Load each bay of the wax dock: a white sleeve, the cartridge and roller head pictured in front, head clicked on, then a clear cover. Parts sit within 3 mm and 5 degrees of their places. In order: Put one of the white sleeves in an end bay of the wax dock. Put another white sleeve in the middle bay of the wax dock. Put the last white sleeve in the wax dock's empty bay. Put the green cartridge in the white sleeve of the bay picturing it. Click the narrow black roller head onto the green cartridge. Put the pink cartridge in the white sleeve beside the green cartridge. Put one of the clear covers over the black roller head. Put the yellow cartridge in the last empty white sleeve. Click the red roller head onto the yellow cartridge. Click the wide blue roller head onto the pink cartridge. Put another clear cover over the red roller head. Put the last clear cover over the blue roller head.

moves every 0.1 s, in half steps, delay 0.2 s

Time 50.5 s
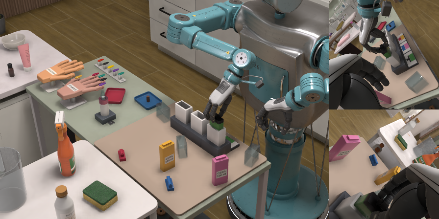C535 R535780637489599512423499436026t515527624i520568625m504568625e505724696 L578765599500600500584500445045t515484624i521423625m504423626e666733587

hold
Ri501500500
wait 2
R500484500t501497500i500503500m500502500 L493516511
R500468500500498500500 L486534523
R500462498500492500500 L476554538
R501466492500486498500 L469568549
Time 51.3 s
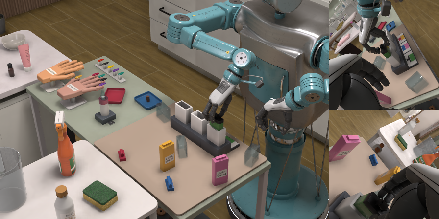C535 R536779637489599512423499436034t515523624i521571625m504571625e505724696 L578766600500600500584500445045t515484624i521423625m504423626e666734586

R500470478498476498500 L464578557500498498500e467514487
R500476464496470498500e493488511 L462580556e459516486
R498486456496466496500e493496509 L464574553e457520488
R499498454498462496500 L471566545e463522490
R501508454498462496500 L483550530
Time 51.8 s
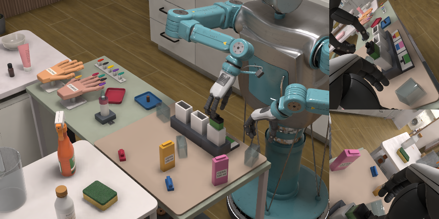C535 R536770633489599509435499424038t515520624i521573625m504573625e504720699 L570784612501600500584499446045t515484624i521423625m504423626e658737584

R501510454496462496500 L490534515
R500510456496464496500 L497518506
R498512458497464494500
R500514458499462494500
R500516458498462496500
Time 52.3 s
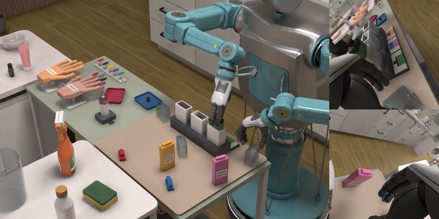C535 R536771621490599504464500407038t515520624i521573625m504573625e503723699 L565796619501600500584499446045t515484624i521423625m504423626e652741582

R500514458498462496500
R500514458501462494500
R500516458501464494500
R498516456498464496500
R499518454498462496500
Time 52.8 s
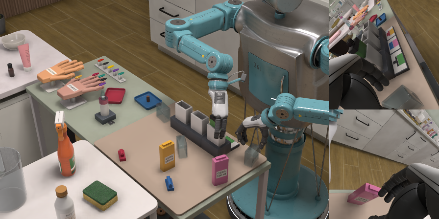C535 R536775609495600501497501400038t515520624i521573625m504573625e503730697 L566796619501600500584499446045t515484624i521423625m504423626e652741582

R499518452500462496500
R501518454500466496500e544516462
R500516460500472498500e546506464
R499516474500480500500e535502475
R499516488500488500500e520502486
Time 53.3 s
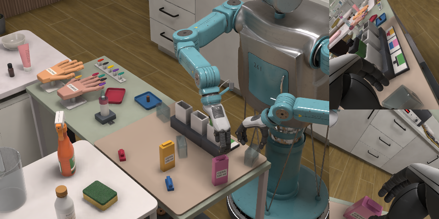C535 R536780597499600500530501405038t515520624i521573625m504573625e512737689 L566796619501600500584499446045t515484624i521423625m504423626e652741582

R498510496
hold
hold
R500512500498500500500
R500524502
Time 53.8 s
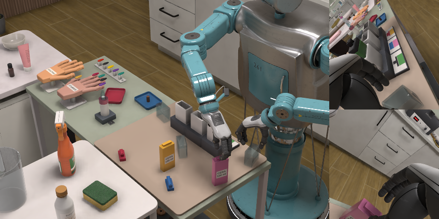C535 R536782593500600500539501408038t515520624i521573625m504573625e517737685 L566796619501600500584499446045t515484624i521423625m504423626e652741582

R500536502
R500540500t500504500i500497500m500497500
R500536500t500506500i500495500m500495500
R500526500i500495500m500495500
Rt500505500i500495500m500495500
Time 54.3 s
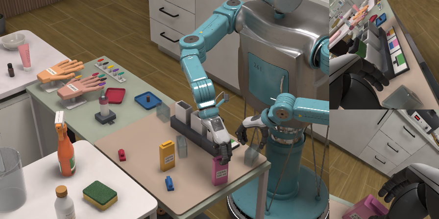C535 R536789594500600500539500408037t515521624i521572625m504572625e516741686 L566796619501600500584499446045t515484624i521423625m504423626e652742582

R500504500t500504500i500495500m500495500
Rt500504500i500495500m500495500
Rt500504500i500495500m500495500
Rt500504499i500497499m500499499
Rt501513496i499493497m500497498
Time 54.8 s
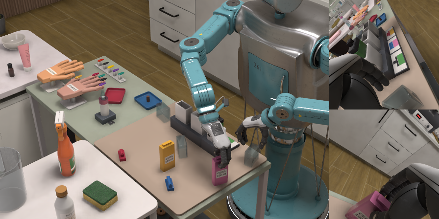C535 R536793594500600500539500408022t516528625i521565626m504564626e517743686 L566796619501600500584499446045t515484624i521423625m504423626e652741582

Rt502522493i499488496m500494497
Rt502523492i499486495m500492497
Ri500485495m500491497
R500488500500504500500i500484495
R500468502500508500500
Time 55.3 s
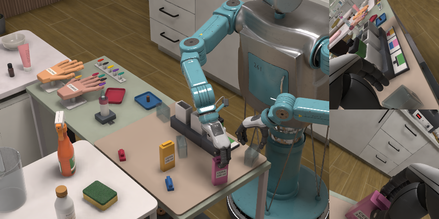C535 R536793594500600500539500408018t516531624i521564625m504564625e517743686 L566796619501600500584499446045t515484624i521423625m504423626e652742582

R497444514500516500500
R493424529500526502500e457440532
R489416545500534502500e449426543
R488422557500538502500
R488430563500538502500
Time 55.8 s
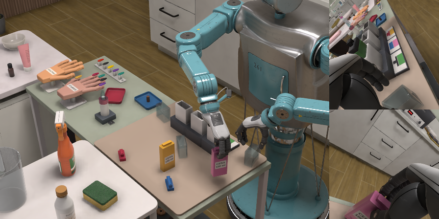C535 R535782596499600499528500404018t516530624i522563625m504563625e511736689 L566796619501600500584499446045t515484624i521423625m504423626e652742582

R487438567500538502500
R485444567502540502500
R485448567502540502500
R487450567502538502500
R487452567502538502500
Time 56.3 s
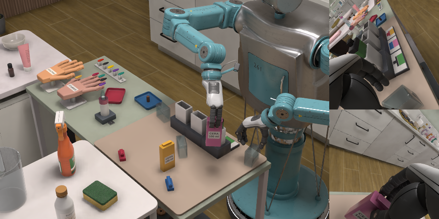C535 R531764613496600499494499400018t516530624i522563625m504563625e501719703 L566796619501600500584500446045t515484624i521423625m504423626e652742582

R485452569502540502500e498448538
R485454569502540502500e500446540
R485458573504538502500
R484466579504538502500
R484482577504536502500
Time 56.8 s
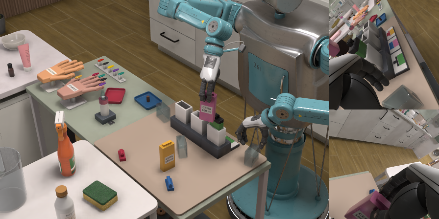C535 R527752631494600501459498409018t516530624i522563625m504563625e498706714 L566796619501600500584500446045t515484624i521423625m504423626e652741582

R485506567504532500500
R489534551504530500500
R492562537504530500500
R496570522502526502500
R499558510502518502500e500514482
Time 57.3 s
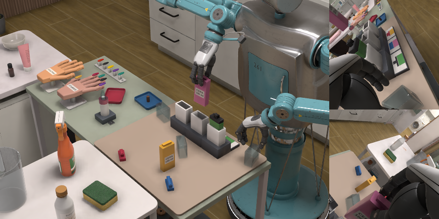C535 R523750649493600505433499425018t516530624i522563625m504563625e497701723 L566796619501600500584499446045t515484624i521423625m504423626e652742582

R500536502502510500500e504508484
R500516500500504500500e505502490
R500504500500502500500
hold
L500500500
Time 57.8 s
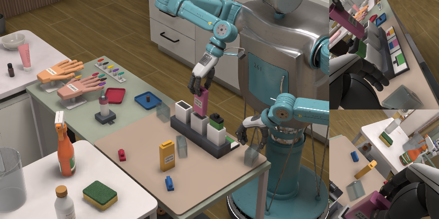C535 R523763652493600507423500436018t516530624i522563625m504563625e496705719 L566796619501600500584499446045t515484624i521423625m504423626e652742582

R500500498
R500504498
R500508500500500502500
R500510500
R500512500
R502512498
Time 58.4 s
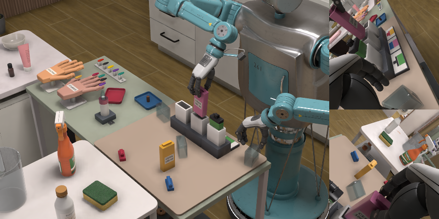C535 R523764652493599507423499436018t516530624i522563625m504563625e497705719 L566796619501600500584499446045t515484624i521423625m504423626e652741582

R504510496
R502508496498498500500
R498506502496500498500
R495506508494500495500
R493506507493500493500
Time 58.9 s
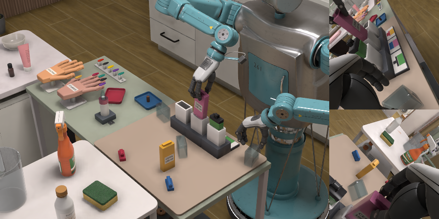C535 R523766651493600507423499436018t516530624i522563625m504563625e496706717 L566796619501600500584499446045t515484624i521423625m504423626e652741582

R493506507493500493500
R493506509493500493500
R495504508
hold
hold
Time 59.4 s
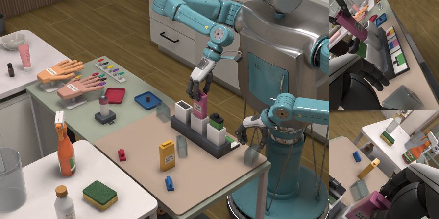C535 R522768653498600501423499436018t516530624i522563625m504563625e493709723 L566796619501600500584499446045t515484624i521423625m504423626e652741582

R500520500 L500512498
R500542500t501521493i498486495m501492497 L500526498
R500562498t501520493i498487495m501493497 L500540498
R500570498t501519494e496534483 L500546500500500502500t500496500i500503500m500503500
R500560500t501518494i499488496 L500540500t500494500i500505500m500506500
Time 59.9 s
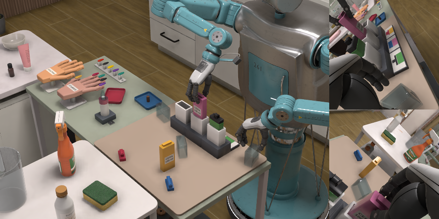C535 R522773654499600500423499436018t516530624i522563625m504563625e492712722 L566798619501600500584499446045t515484624i521423625m504423626e652742582

R500542500t501514496i500491497m500495498 L500528500t500494500i500505500
R500522500t500505499i500497499m500498499 L500514500t500495500i500505500m500506500
Rt500499500i500501500m500501500 Lt500496500i500505500m500506500
Rt500499500i500501500m500501500 Lt500496500i500505500m500506500
Rt500499500i500502500m500502500 Lt500499500i500505500m500506500
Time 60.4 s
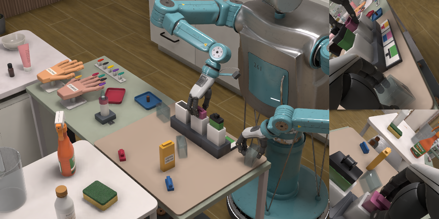C535 R521786653498600500423499436019t515529624i521563625m504563625e491719719 L565807619500600500584500446033t515477624i521429625m504429626e652746583

Rt500498500i500502500m500502500 Lt500497499i500502499m500502499
Rt500495500i500505500m500506500 Lt501490497i500505498m500502498
Rt500495500i500505500 Lt501483496i500508498m500504498
Lt501482496i500510498m500506498
Lt501483496
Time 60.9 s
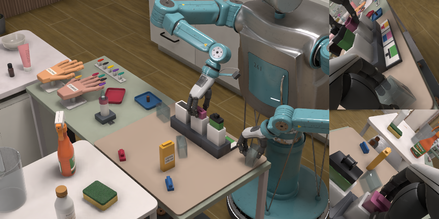C535 R522786653498600500423499436027t515526625i521567625m504567626e491719719 L566807619500600500584500446028t515476624i521433625m504433625e652746583

Li499511497
hold
hold
hold
R500480500t500498500i501502500m500502500
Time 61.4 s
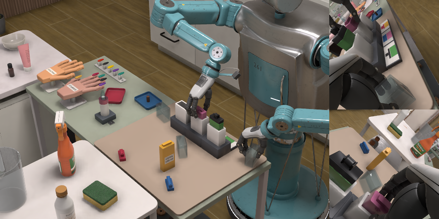C535 R522786653498600500423499436034t515523625i521571625m504571626e491719719 L566807619500600500584500446026t515474624i521433625m504433625e652746583

R500456500
R500428500i500502500
R498408498e508446519
R499396494e516440518
R501394492e516446516
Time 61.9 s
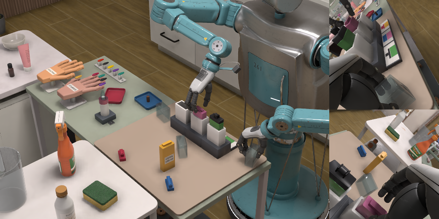C535 R522777653498600500423499436037t515521624i521573625m504573626e491715721 L566807619500600500584500446026t515474624i521433625m504433625e652746583

R499398486e519452510
R500408482
R500432480500496500500
R500454478500492502500 L500498500
R499468470500482502500 L498486502500498500500
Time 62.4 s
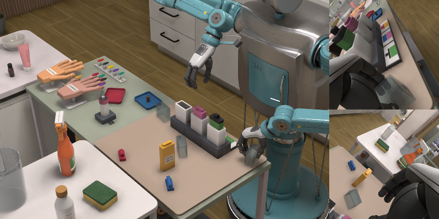C535 R521751651499600500423499436037t515521625i521573625m504573626e496701725 L566807619500600500584500446026t515474624i521433625m504433625e652746583

R498478460502474502500 L494472503500494500500
R497498451502468502500 L483454508498484498500
R497518447502466502500 L472438515498476498500e473476493
R497532449502464502500 L466428521498468498500e461470492
R495536455502462504500 L464424522496464498500
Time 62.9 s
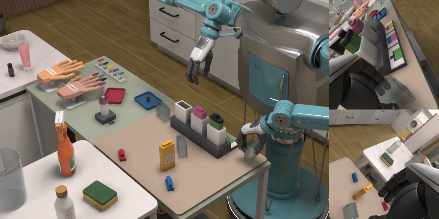C535 R521743642497600501436499423037t515521625i521573625m504573626e497701721 L564801620500600500587500450026t515474624i521433625m504433625e651744582

R492538459502462504500 L464426520496462498500
R488536461500462504500 L464426518498462498500
R486536464500462504500 L466430519498462498500
R481536466500462504500 L466430521498462496500
R477538470502464502500 L466432519498462496500
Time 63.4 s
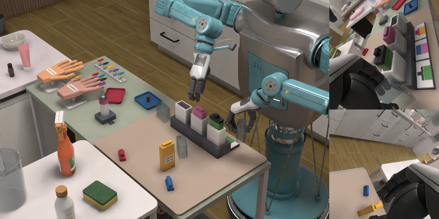C535 R519752630493600501465499406037t515521625i521573625m504573626e496709716 L555782625503600497598497480026t515474624i521433625m504433625e637737580

R475538473502464502500e492532495 L466432519498462496500e428444515
R472536475500462504500e492534497 L466434519498462496500
R468534479498462504500e492536497 L468432519498464496500
R464536480498462504500e492540499 L466432519498464496500
R461536484500462504500e497536494 L466434519498464498500
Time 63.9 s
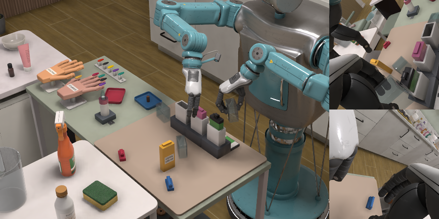C535 R513762622490600500499500400037t515521625i521573625m504573626e493719714 L546764630507600498599493515026t515474624i521433625m504433625e619724583

R459536486499462506500 L466446519498468498500
R457536486497462506500 L468462517500474498500
R455540485500462504500 L472492515500478498500
R453538485500462504500 L477522512500480498500
R457536486498466504500 L485554507500476498500
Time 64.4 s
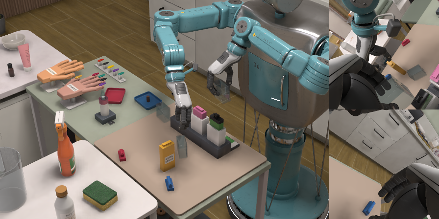C535 R503771617487599495532499405037t515521625i521573625m504573626e493729713 L538749635511599499590490543026t515474624i521433625m504433625e604711592

R461534488498472504500 L490570503500474498500
R473530491500480504500 L496564502500478498500
R486524495 L498548500500486498500
R496514500500496502500 L502526500
L500508500498498500500
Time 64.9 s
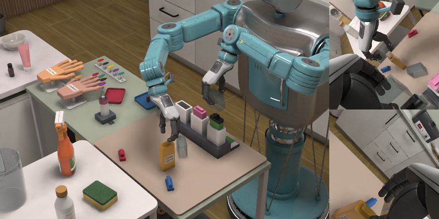C535 R492780614487599490557499418037t515521625i521573625m504573626e497738705 L534761637513599502578488561026t515474624i521433625m504433625e595715596

hold
hold
hold
L500502502
L500508502500500502500
L500512502500500504500
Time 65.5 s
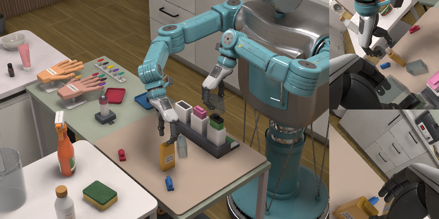C535 R492782614487599490558500419037t515521625i521573625m504573626e497739705 L534764637513599502576488563026t515474624i521433625m504433625e594716596

L500512500
L500510498t500484496
L500512500
L500512500
L500512500e500498500
